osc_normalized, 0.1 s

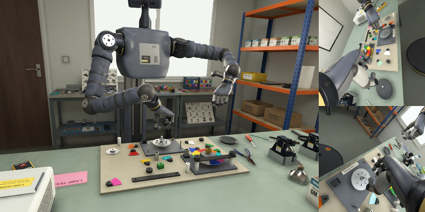R 373 -42 103, 1 2 -100, -17 99 2, 13, tips 17 27 106, 17 67 108, 6 43 74, -10 40 66, -22 39 59. L 401 270 188, 0 0 -100, -34 94 0, 17, tips 17 -25 106, 17 -69 108, 6 -44 74, -10 -40 66, -22 -39 60. Base. Camera 1148 -489 444, -85 47 -24, 47 88 3

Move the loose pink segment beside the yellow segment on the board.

[0.000, 0.001, 0.009, 0.000, 0.000, 0.000, 0.73, 0.000, 0.000, 0.000, 0.000, 0.000, 0.000, 0.000, 0.000, 0.000, 0.000, 0.000, 0.000, 0.000, 0.000, 0.000, 0.000, 0.000, 0.000, 0.000, 0.000, 0.000, 0.64, 0.000, 0.000, 0.000, 0.000, 0.000, 0.000, 0.000, 0.000, 0.000, 0.000, 0.000, 0.000, 0.000, 0.000, 0.000, 0.000, 0.000, 0.000]
